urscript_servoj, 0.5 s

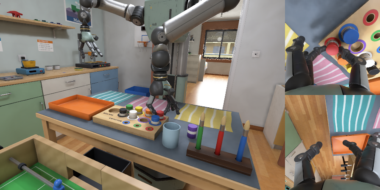R joints 124 56 -132 113 -70 11 44, 479 -339 270, 1 1 -100, -15 99 1, 56, tips 0 -38 145, 23 99 132, 0 36 147, -23 99 132. L joints 83 34 -117 85 -62 -3 -74, 529 243 55, -4 4 -100, 82 -57 -5, 28, tips 0 23 144, 23 -78 145, 0 -22 146, -23 -78 145. Torso joints 848. Base. Camera 1072 542 318, -77 -56 -29, -59 80 2
servoj([2.1618, 0.9791, -2.3044, 1.9768, -1.2275, 0.1995, 0.7627]) # right
rq_move(142) # right
set_thumb([0.000, -0.038, 0.145]) # right
set_index([0.023, 0.099, 0.132]) # right
set_middle([0.000, 0.036, 0.147]) # right
set_ring([-0.023, 0.099, 0.132]) # right
servoj([1.4516, 0.5963, -2.0370, 1.4801, -1.0801, -0.0483, -1.2876]) # left
rq_move(198) # left
set_thumb([0.000, 0.023, 0.144]) # left
set_index([0.023, -0.078, 0.145]) # left
set_middle([0.000, -0.022, 0.146]) # left
set_ring([-0.023, -0.078, 0.145]) # left
set_torso([0.848])
set_base([0.000, 0.000, 0.0000])

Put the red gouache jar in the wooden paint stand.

servoj([2.1613, 0.9783, -2.3043, 1.9759, -1.2273, 0.1998, 0.7625]) # right
rq_move(141) # right
set_index([0.023, 0.103, 0.128]) # right
set_ring([-0.023, 0.103, 0.128]) # right
servoj([1.4475, 0.5953, -2.0380, 1.4763, -1.0766, -0.0498, -1.2898]) # left
rq_move(228) # left
set_thumb([0.000, 0.020, 0.142]) # left
set_index([0.023, -0.081, 0.144]) # left
set_middle([0.000, -0.016, 0.143]) # left
set_ring([-0.023, -0.081, 0.144]) # left
set_base([0.000, 0.000, 0.0002])
